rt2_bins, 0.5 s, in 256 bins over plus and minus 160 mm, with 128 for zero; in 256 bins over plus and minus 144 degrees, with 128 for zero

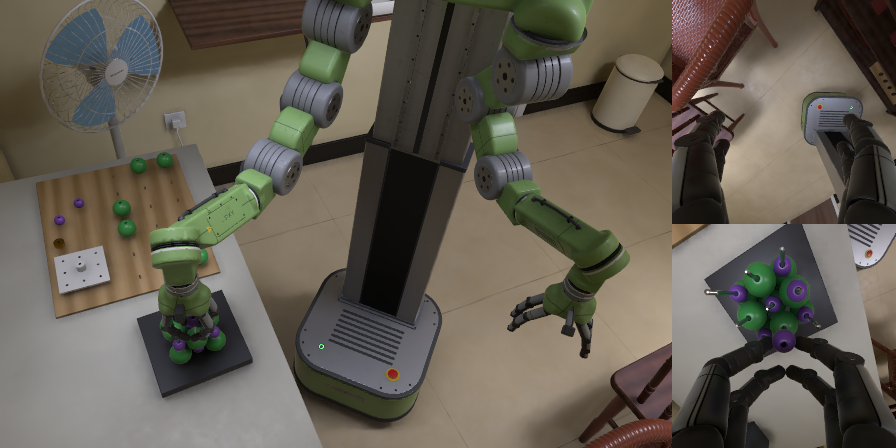R 621 -259 971, 0 0 -100, -38 93 0, 20, tips 19 -18 146, 18 18 146, -18 9 143, -18 -6 144. L 334 411 987, 0 0 -100, 0 -100 0, 126, tips 18 74 147, 18 -74 147, -18 -74 147, -18 74 147. Base. Camera 1127 162 1993, -65 -19 -74, -37 93 8

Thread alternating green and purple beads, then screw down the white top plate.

0 128 128 115 128 128 128 215 128 122 130 128 137 130 128 129 128 128 128 128 128 128 128 128 128 128 0 128 128 128 128 128 128 128 128 128 128 128 128 128 128 128
